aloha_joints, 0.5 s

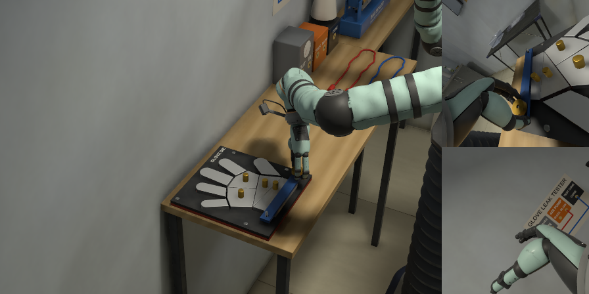R joints 44 15 -14 138 26 -91 148, 481 -74 481, 59 79 17, 81 -59 -5, 81, tips 13 -10 103, 18 89 104, 3 89 105. L joints 68 46 -80 85 131 -137 -124, 439 263 47, 0 0 -100, 64 -77 0, 34, tips 13 -16 105, 20 -62 106, 5 -62 106. Torso joints 281. Base. Camera -44 1471 1096, 40 -69 -60, -87 -49 -2
[1.188, 0.802, -1.397, 1.479, 2.287, -2.387, -2.167, 0.42, 0.013, -0.016, 0.105, 0.020, -0.062, 0.106, 0.005, -0.062, 0.106, 0.765, 0.255, -0.239, 2.410, 0.452, -1.588, 2.591, 1.00, 0.013, -0.010, 0.103, 0.018, 0.089, 0.104, 0.003, 0.089, 0.105, 0.281, 0.000, 0.000, 0.000]

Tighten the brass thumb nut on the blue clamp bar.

[1.174, 0.881, -1.376, 1.232, 2.611, -2.004, -1.682, 0.45, 0.013, -0.016, 0.104, 0.020, -0.064, 0.105, 0.005, -0.064, 0.106, 0.765, 0.255, -0.239, 2.412, 0.453, -1.589, 2.591, 1.00, 0.013, -0.010, 0.103, 0.018, 0.089, 0.104, 0.003, 0.089, 0.105, 0.281, 0.000, 0.000, 0.000]
